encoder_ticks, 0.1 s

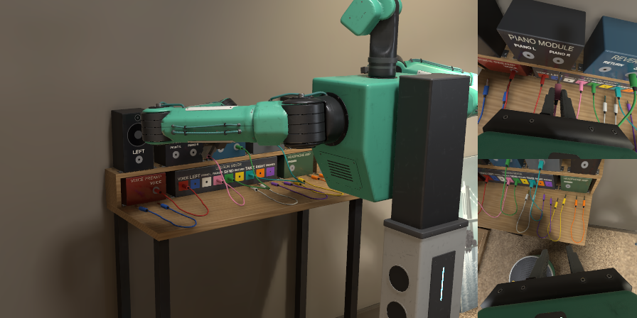R joints 86 86 -66 140 89 -80 35, 433 -332 282, 44 16 -88, 34 -94 0, 37. L joints 84 36 -89 103 47 -75 72, 704 137 165, 64 1 -77, 0 -100 -1, 12. Torso joints 664. Base. Camera -1108 1249 632, 80 -55 -22, -56 -83 1
3025,3026,1299,3636,3063,1136,2447,37,3003,2457,1034,3217,2582,1199,2872,12,664,0,0,2048

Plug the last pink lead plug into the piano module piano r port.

3025,3026,1299,3635,3062,1135,2447,37,3003,2455,1037,3198,2586,1209,2857,0,664,0,0,2048
